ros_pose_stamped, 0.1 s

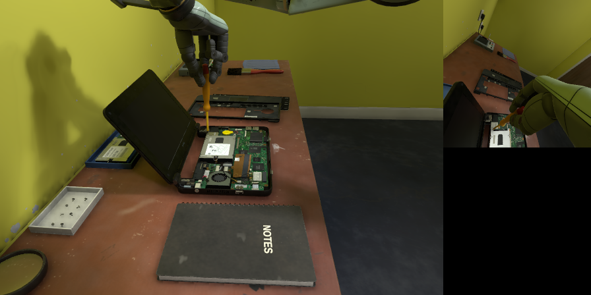R 370 510 163, 6 -5 -100, 89 -45 8, 3, tips 20 45 148, 31 66 149, 7 69 150, -14 52 67. Camera -289 379 359, 86 13 -49, 13 -99 -4
pose: {position: {x: 0.3700, y: 0.5099, z: 0.1627}, orientation: {x: 0.850, y: 0.525, z: 0.012, w: 0.040}}
gripper: {position: 0.0032}
thumb: {thumb_x: 0.0199, thumb_y: 0.0451, thumb_z: 0.1478}
index: {index_x: 0.0313, index_y: 0.0660, index_z: 0.1495}
middle: {middle_x: 0.0074, middle_y: 0.0689, middle_z: 0.1497}
ring: {ring_x: -0.0135, ring_y: 0.0518, ring_z: 0.0674}

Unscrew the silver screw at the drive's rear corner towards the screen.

pose: {position: {x: 0.3700, y: 0.5099, z: 0.1617}, orientation: {x: 0.850, y: 0.525, z: 0.012, w: 0.040}}
gripper: {position: 0.0000}
thumb: {thumb_x: 0.0210, thumb_y: 0.0614, thumb_z: 0.1422}
index: {index_x: 0.0286, index_y: 0.0572, index_z: 0.1461}
middle: {middle_x: 0.0073, middle_y: 0.0602, middle_z: 0.1458}
ring: {ring_x: -0.0135, ring_y: 0.0514, ring_z: 0.0677}
